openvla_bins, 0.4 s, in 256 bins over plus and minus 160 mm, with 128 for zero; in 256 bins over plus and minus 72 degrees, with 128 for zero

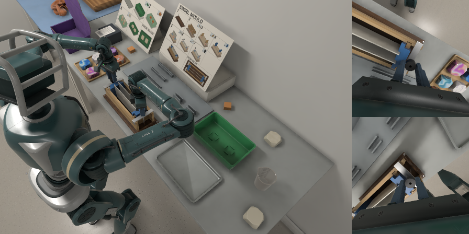R -159 -29 1227, -1 60 80, 16 79 -59, 27. L -335 -205 1359, 0 60 80, -79 -49 36, 27. Base. Camera 1087, 1 -60 -80

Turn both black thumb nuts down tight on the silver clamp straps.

128 128 128 128 157 167 0 128 128 128 128 157 167 0 128 128 128
